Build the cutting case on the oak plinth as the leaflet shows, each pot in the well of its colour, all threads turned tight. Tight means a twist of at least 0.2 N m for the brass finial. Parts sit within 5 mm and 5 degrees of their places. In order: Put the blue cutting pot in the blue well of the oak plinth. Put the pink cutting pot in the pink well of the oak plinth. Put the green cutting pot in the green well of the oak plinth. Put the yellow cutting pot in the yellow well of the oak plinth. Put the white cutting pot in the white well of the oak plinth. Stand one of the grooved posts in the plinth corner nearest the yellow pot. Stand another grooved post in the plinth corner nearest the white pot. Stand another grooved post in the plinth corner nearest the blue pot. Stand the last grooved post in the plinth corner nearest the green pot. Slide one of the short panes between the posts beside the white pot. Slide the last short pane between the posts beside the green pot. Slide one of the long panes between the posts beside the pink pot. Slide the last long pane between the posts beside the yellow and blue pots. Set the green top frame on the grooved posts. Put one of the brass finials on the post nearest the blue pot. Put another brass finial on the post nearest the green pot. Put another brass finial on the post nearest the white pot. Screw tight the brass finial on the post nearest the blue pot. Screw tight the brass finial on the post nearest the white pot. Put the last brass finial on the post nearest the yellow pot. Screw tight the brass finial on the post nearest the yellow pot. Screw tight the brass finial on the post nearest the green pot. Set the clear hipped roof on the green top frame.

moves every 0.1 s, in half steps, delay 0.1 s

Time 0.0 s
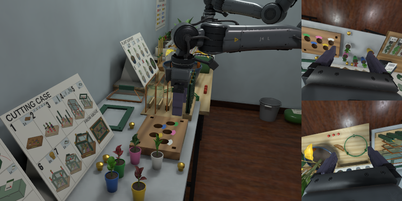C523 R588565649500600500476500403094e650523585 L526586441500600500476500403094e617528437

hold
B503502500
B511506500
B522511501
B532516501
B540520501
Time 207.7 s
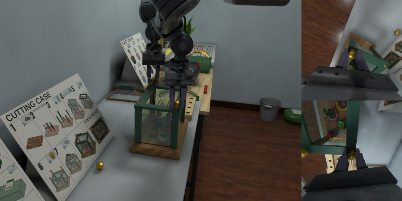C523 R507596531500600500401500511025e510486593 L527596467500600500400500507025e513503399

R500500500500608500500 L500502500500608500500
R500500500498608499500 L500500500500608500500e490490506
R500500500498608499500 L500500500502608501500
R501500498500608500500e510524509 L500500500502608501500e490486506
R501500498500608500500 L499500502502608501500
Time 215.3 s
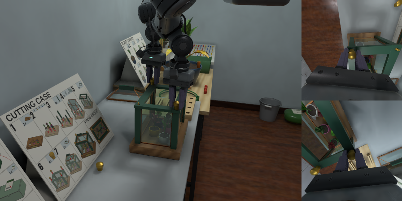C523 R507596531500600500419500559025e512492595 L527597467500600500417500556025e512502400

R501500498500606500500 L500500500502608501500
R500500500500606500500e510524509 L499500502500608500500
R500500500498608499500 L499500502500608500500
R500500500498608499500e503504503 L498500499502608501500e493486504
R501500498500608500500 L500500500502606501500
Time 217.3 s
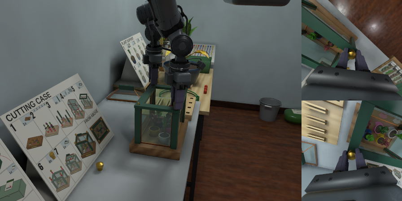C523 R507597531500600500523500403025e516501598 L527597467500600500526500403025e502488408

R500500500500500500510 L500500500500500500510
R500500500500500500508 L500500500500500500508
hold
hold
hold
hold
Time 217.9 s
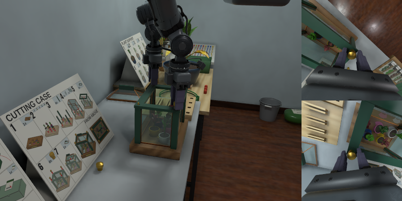C523 R507597531500600500523500403033e516501598 L527597467500600500526500403033e502488408

R500500500500496500500 L500500500500496500500
R500500500500462500500 L500500500500462500500
R500500500500420500500e491478495 L500500500500420500500e506508493
R500500500500398500500 L500500500500398500500
R500500500500392500500 L498500499500392500500
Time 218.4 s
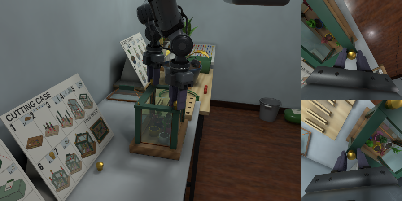C523 R507597531500600500560500420033e515499598 L527597467500600500562500422033e503489408

R502500501500392500500e488472491 L500500500500392500500
R500500500500392500500 L500500500500392500500
R500500500500392500500e487466486 L500500500500392500500e508512494
R500500500500392500500 L500500500500392500500
R499498502500392500500 L500500500500392500500
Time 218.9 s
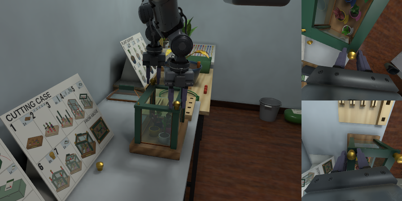C523 R507597531500600500599500511033e512491595 L527597467500600500599500515033e506493404

R500500500500392500500e490466485 L500500500500392500500
R500500500500392500500 L500500500500392500500
R500500500500392500500 L500500500498392499500e504510499
R501500498500392500500e495482488 L500500500498392499500
R500498500500394500500e497490489 L499500502499392502500
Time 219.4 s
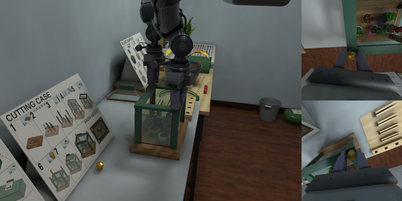C523 R507597531500600500540500592033e509482590 L527597467501600500537500593033e509497402

R500500500500394500500e499498496 L500500500500392500500
R500500500500392500500e500500500 L502500501500392500500
R500500500500392500500e501506502 L500500500500394500500
R499500502500392500500e501502504 L500500500500392500500
R500500500500392500500e500500500 L500500500498392499500
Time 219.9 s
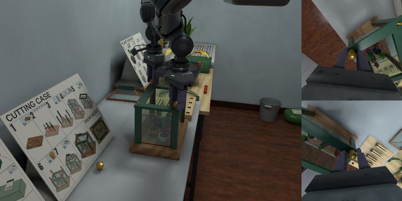C523 R507597531500600500442500581033e509481589 L527597467500600500439500579033e511500400

R500500500500392500500e501502504 L500500500498392499500
R500500500500392500500 L500500500500392500500
R500500500500392500500e499494498 L500500500500394500500
R500500500500392500500e500500500 L500500500500392500500
R500500500500394500500e501506502 L499500502500392500500
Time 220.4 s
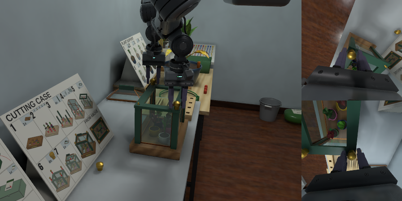C523 R507597531500600500400500491033e508480588 L527597467500600500401500488033e513503399

R501500498500392500500 L500500500500392500500
R500500500500392500500 L500500500500392500500
R500500500500392500500 L501500498498392499500e504508499
R500500500500396500500 L500500500500396500500
R498500499500430500500 L499500502500430500500
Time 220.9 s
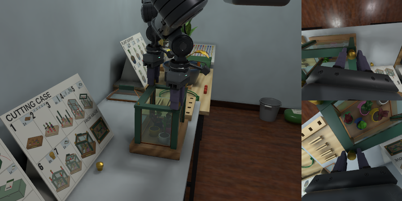C523 R508597531500600500457500410033e507476585 L527597467500600500461500408033e516506398

R500500500500474500500 L500500500500474500500
L500500500
R500498500500500500467 L500500500500500500467
hold
L500500500
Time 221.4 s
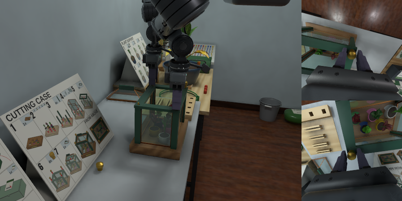C523 R507597531500600500478500402033e507473583 L527597467500600500481500402033e517507398

hold
hold
hold
R500502500500504500500 L500500500500502500500
R500502500500538500500 L500500500500538500500
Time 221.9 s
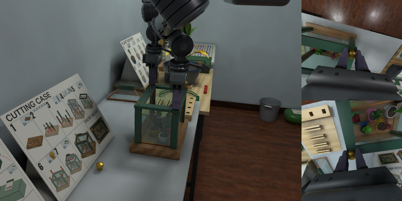C523 R507597531500600500478500403025e507473583 L527597467500600500481500402025e517507398

R500502500500580500500 L500500500500582500500e491490504
R500502500500602500500 L500500500500602500500
R500502500498608499500 L500500500500606500500
R500502500498610499500 L500500500500608500500
R500502500500610500500 L500500500500608500500e488486507
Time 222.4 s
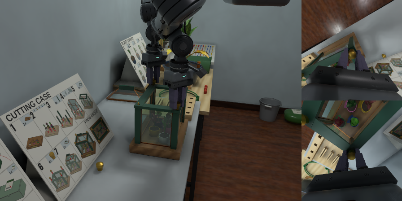C523 R507597531500600500413500450025e508480588 L527597467500600500415500447025e515505398

R500502500500608500500 L500500500500608500500
R500502500500608500500 L500500500500608500500
R500502500500608500500 L500500500500608500500
R500502500500608500500 L500500500500608500500e490488506
R500502500498608499500 L500500500500608500500
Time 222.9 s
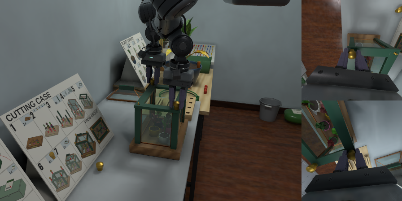C523 R507597531500600500413500549025e511489594 L527597467500600500411500547025e513502400

R500502500499608502500 L500500500500608500500
R500502500500608500500 L500500500500608500500e491490502
R500502500500610500500 L500500500502608501500
R500502500500608500500e510524509 L500500500500608500500e488484505
R500502500500608500500e505512503 L499500502500608500500
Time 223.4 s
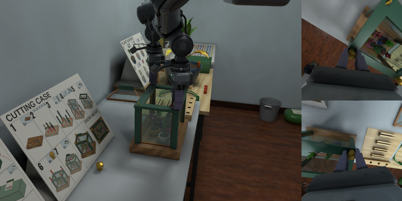C523 R507597531500600500499500600025e515498597 L527597467500600500496500600025e510499401

R500502500500608500500e501502502 L499500502501608498500
R501502498500608500500 L500500500501608498500
R501502498500608500500e500500500 L499500502502608501500
R501502498500608500500e498496499 L499500502502608501500
R500502500500608500500e496492499 L499500502500610500500
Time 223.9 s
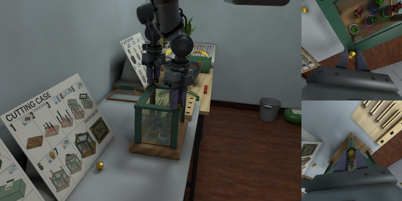C523 R507597531500600500585500552025e516500598 L527597467500600500583500555025e508496403

R500500500499610502500 L500500500500610500500
R500500500500610500500e500502500 L501500498501610498500
R500500500500610500500e500498500 L501500498500610500500e486482513
R500500500500610500500e502502501 L500500500500610500500
R500500500500610500500e501500502 L500500500500610500500
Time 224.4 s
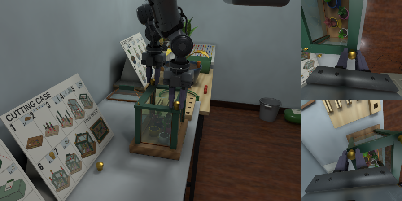C523 R507597531500600500588500453026e515500598 L527597467500600500590500456026e505492406

R500502500500610500500 L500500500500610500500
R500502500500608500500e509518506 L500500500500608500500
R502500501498574499500 L500500500500572500500
R500500500500530500500 L500500500500528500500
hold
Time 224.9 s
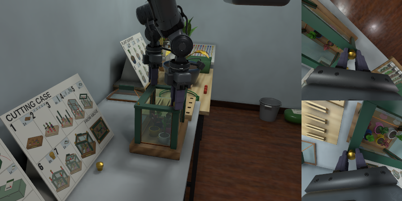C523 R507597531500600500524500403025e517502599 L527597467500600500528500404025e502488409

hold
R500500500500500500517 L500500500500502500517
hold
hold
hold
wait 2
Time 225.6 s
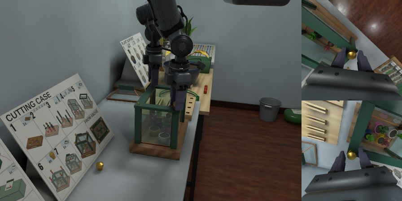C523 R507597531500600500523500403042e517502599 L527597467500600500527500404042e502488409

hold
hold
R500482500e491478502 L500480500
R500462500500494500500e484456500 L500458500500496500500
R498456499500464500500e487458503 L492446498500478500500
R502460499500432500500e493470504 L483448493500460500500
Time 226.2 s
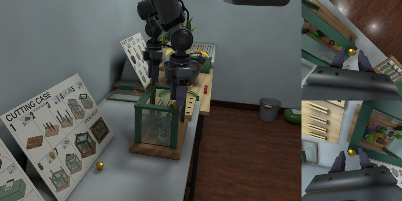C523 R507591531500600500529500404042e515498599 L527591467500600500530500405042e502485408

R507472498500412500500e493474502 L464476486500446500500
R509484498500402500500e492474498 L445508481499438498500
R513494497500400500500e492478492 L435524479499434498500
R518498494500400500500e492480490 L437528479500434500500
R522500494500400500500e493482488 L442532478499436502500
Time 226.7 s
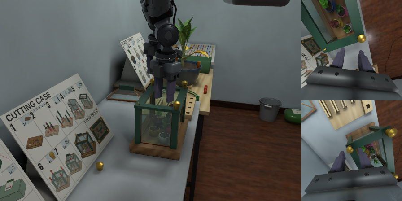C523 R510586531500600500592500461042e513490599 L514589463501600500576499435042e505480401

R522500495500400500500e493482488 L442536478499436502500
R521500497502400501500e491482485 L443538481500434500500
R522500494500400500500e492482483 L445540479500436500500
R522500494500400500500e493482481 L447544482499436502500
R520500495500398500500e493480481 L449548482499436502500
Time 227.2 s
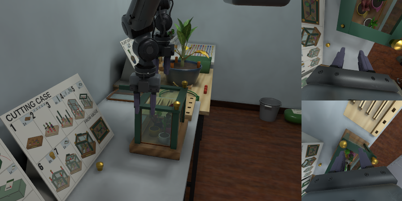C523 R516586529500600500584500554042e511485595 L498600457501600500600499493042e508485399

R520502495500398500500e492478483 L449550482500436500500
R522500495500400500500 L449550482500436500500
R522500495500400500500 L451550483499434502500
R522502495500400500500 L451550483499434502500
R522500494500400500500 L449550482499436502500
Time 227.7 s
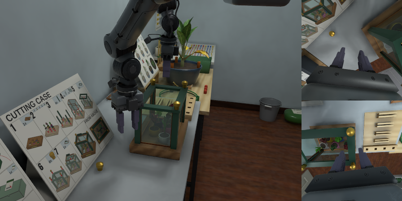C523 R522586528500600500502500600042e509479590 L484614452501600499584500554042e508494402

R522500495500400500500e494478476 L449548482499436502500
R520500495500400500500e495474474 L451548483500436500500
R522500494500398500500 L451550483500436500500
R522500495500398500500 L449550482499436502500
R522500495500400500500 L453548483499438502500
